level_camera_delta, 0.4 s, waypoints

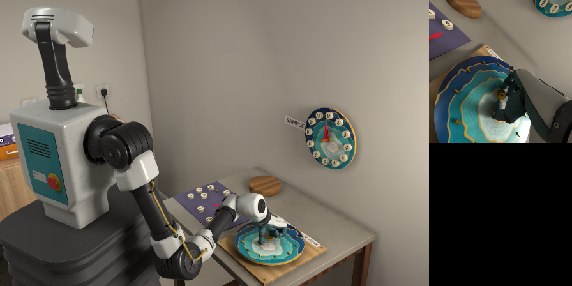R 160 894 1155, 0 100 -1, 76 1 65, 17, tips 17 24 106, 17 70 107, 7 43 74, -10 41 65, -21 39 59. Base. Camera 1729, -1 41 91, 100 4 0

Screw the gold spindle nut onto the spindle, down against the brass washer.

R500500502501409501501t501499500i501499500m500500500r500500501l501500500 B500500500
